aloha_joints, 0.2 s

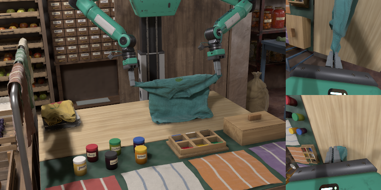R joints 82 37 -117 80 -107 45 -42, 693 -263 989, 29 3 -96, -95 -11 -29, 3. L joints 69 38 -99 91 54 -63 -18, 639 204 988, 29 4 -96, -95 -11 -29, 5. Torso joints 888. Base. Camera 2259 -485 1462, -93 16 -32, 18 98 -4
[1.206, 0.657, -1.727, 1.590, 0.951, -1.101, -0.320, 0.05, 1.424, 0.649, -2.039, 1.404, -1.872, 0.783, -0.728, 0.03, 0.888, 0.000, 0.000, 0.000]

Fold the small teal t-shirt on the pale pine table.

[1.160, 0.663, -1.751, 1.622, 0.901, -1.086, -0.264, 0.06, 1.384, 0.671, -2.059, 1.449, -1.939, 0.759, -0.664, 0.05, 0.888, 0.000, 0.000, 0.000]
